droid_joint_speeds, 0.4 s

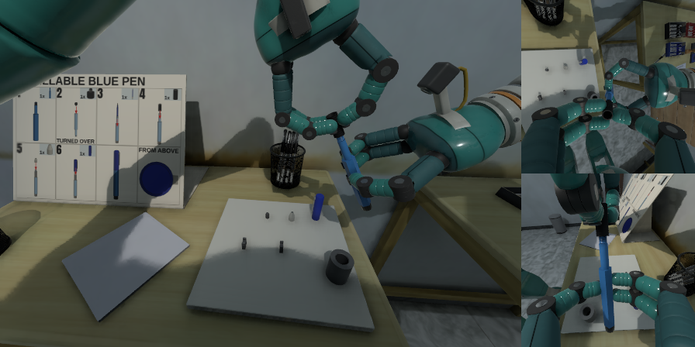R joints 102 66 -123 107 20 29 141, 424 -84 159, 2 86 -52, 100 -2 1, 9, tips 0 -15 129, 12 11 129, -12 11 130. L joints 68 25 -37 106 71 -95 157, 418 -58 226, 3 -46 -89, -18 -87 45, 3, tips 0 12 130, 12 -11 131, -12 -5 129. Torso joints 473. Base. Head 6 32. Camera 197 9 297, 85 9 -52, 10 -99 0

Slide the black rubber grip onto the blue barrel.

[0.00, 0.00, 0.00, 0.00, 0.00, 0.00, 0.00, 1.00, 0.000, 0.000, 0.000, 0.000, 0.000, 0.000, 0.000, 0.000, 0.000, -0.01, -0.02, -0.03, -0.01, -0.03, 0.02, 0.00, 1.00, 0.000, 0.000, 0.000, 0.000, 0.000, 0.000, 0.000, 0.000, 0.000, 0.000, 0.000, 0.000, 0.000, 0.00, 0.00]
